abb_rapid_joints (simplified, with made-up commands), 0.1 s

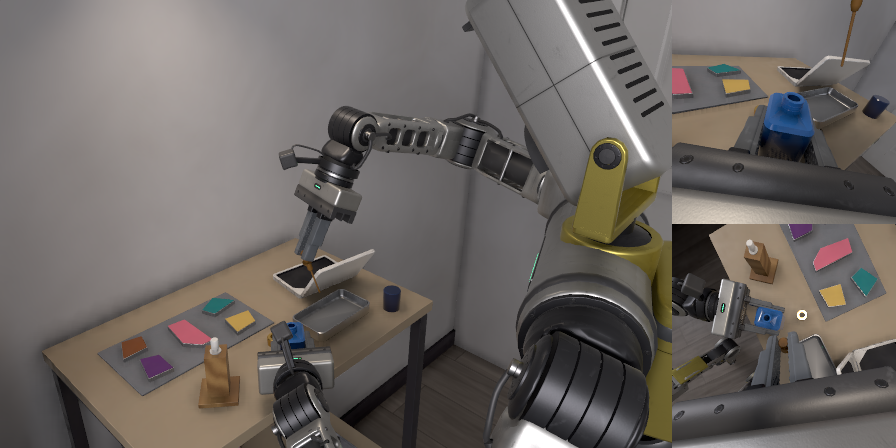R joints 93 39 -76 105 -87 80 9, 466 -74 188, 23 36 -91, 85 -53 0, 11. L joints 16 23 -37 107 61 -28 149, 470 -26 42, 54 -83 -17, -84 -54 0, 40. Torso joints 312. Base. Camera 76 648 627, 38 -82 -43, -91 -42 0
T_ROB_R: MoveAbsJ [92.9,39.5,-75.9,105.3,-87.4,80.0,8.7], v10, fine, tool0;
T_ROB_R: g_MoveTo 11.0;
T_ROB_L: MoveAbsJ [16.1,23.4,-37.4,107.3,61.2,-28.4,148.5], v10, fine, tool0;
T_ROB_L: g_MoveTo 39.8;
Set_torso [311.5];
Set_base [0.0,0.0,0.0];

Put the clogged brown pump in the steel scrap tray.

T_ROB_R: MoveAbsJ [94.0,36.0,-79.8,98.8,-85.3,89.0,1.6], v300, fine, tool0;
T_ROB_R: g_MoveTo 9.4;
T_ROB_L: MoveAbsJ [16.1,23.4,-37.4,107.3,61.2,-28.4,148.6], v10, fine, tool0;
T_ROB_L: g_MoveTo 30.0;
